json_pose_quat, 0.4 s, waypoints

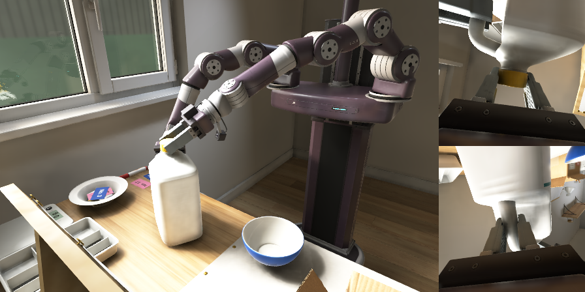R 639 -251 169, 72 68 -12, -68 73 1, 24. L 670 -195 265, 76 -41 -51, 47 88 0, 46. Camera 1092 349 532, -70 -61 -38, -64 76 -3
{"right": {"position": [0.639, -0.251, 0.169], "rotation": [0.615, -0.273, 0.698, 0.246], "gripper": 0.024}, "left": {"position": [0.670, -0.195, 0.265], "rotation": [0.480, 0.211, 0.843, -0.121], "gripper": 0.046}}

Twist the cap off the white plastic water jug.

{"right": {"position": [0.639, -0.250, 0.168], "rotation": [0.611, -0.274, 0.701, 0.246], "gripper": 0.019}, "left": {"position": [0.673, -0.196, 0.267], "rotation": [0.499, 0.003, 0.867, -0.017], "gripper": 0.036}}
